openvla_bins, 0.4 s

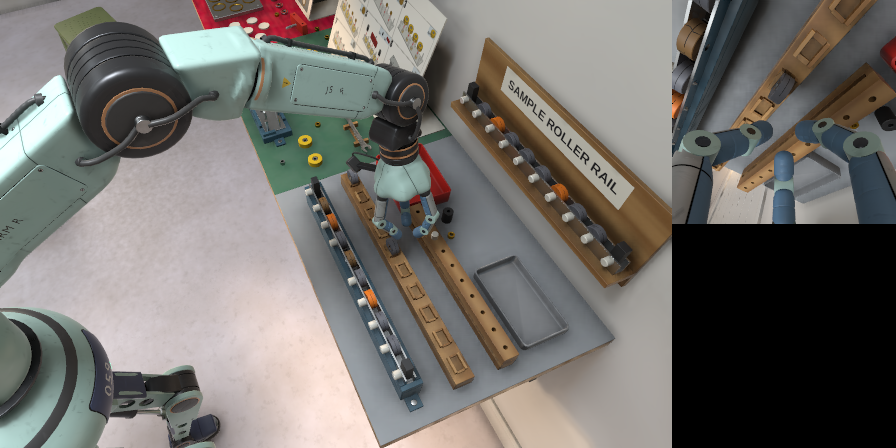R 124 6 814, 17 75 64, 88 -41 25, 23, tips 0 -20 146, 17 10 147, -17 10 146. Base. Camera 778, -5 -58 -81

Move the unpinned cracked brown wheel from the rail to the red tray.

100 137 123 128 172 158 42 128 128 128 128 128 128 128 128 128 128 128 128
